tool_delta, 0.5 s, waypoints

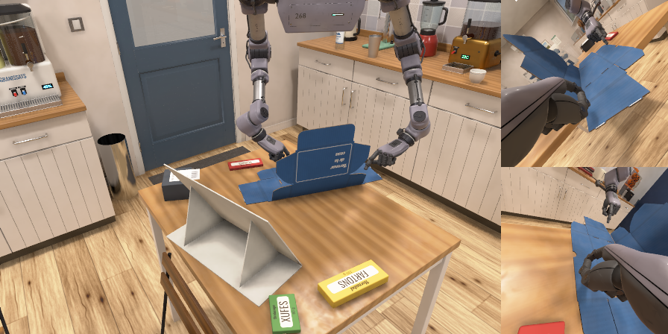R 78 777 1346, 3 99 11, 97 0 -25, 0, tips 32 78 95, 26 110 122, 5 40 64, -11 37 59, -27 36 55. L 497 774 1249, -21 96 -17, 93 26 28, 0, tips 33 -78 94, 26 -110 122, 5 -40 64, -11 -38 59, -27 -36 55. Base. Camera 810, -2 51 86, 100 4 0

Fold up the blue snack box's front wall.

R529486510505506490500t500500500i500500500m500500500r500500500l500500500 L542405534500498500500t500499500i500501500m500501500r500500500l500500500 B500500500
